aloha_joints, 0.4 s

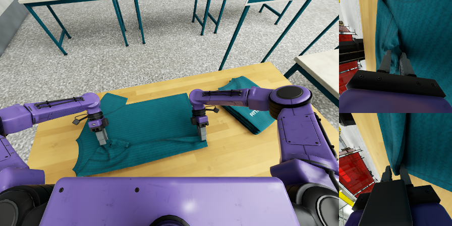R joints 85 29 58 87 -24 -112 -17, 349 -176 836, -71 -18 -68, 66 17 -73, 26. L joints 92 61 49 91 -25 -107 -23, 323 345 839, -71 -18 -68, 66 17 -73, 26. Torso joints 791. Base. Head 0 60. Camera 117 0 1490, 50 0 -87, 0 -100 0
[1.606, 1.058, 0.856, 1.596, -0.435, -1.871, -0.399, 0.28, 1.488, 0.498, 1.010, 1.515, -0.426, -1.956, -0.295, 0.27, 0.791, 0.000, 0.000, 0.000, 0.000, 1.048]

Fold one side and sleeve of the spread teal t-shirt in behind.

[1.607, 1.049, 0.857, 1.580, -0.423, -1.881, -0.401, 0.28, 1.476, 0.493, 1.028, 1.493, -0.422, -1.979, -0.288, 0.27, 0.791, 0.000, 0.000, 0.000, 0.000, 1.048]
